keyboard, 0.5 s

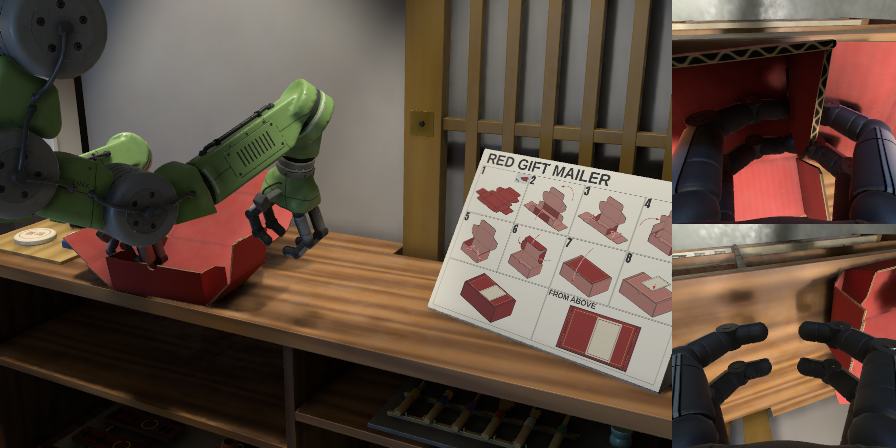R -95 437 1241, -17 95 28, -82 -29 49, 24, tips 18 -20 131, 18 20 131, -18 19 131, -18 -19 131. L -397 562 1440, -6 98 17, -85 -14 51, 0, tips 19 11 132, 18 -3 128, -18 -3 128, -18 7 129. Base. Camera 572, 0 31 95, 100 2 0

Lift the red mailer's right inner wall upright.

R> d1 w1 L> a12 f1 s22 B 27 0 0.0
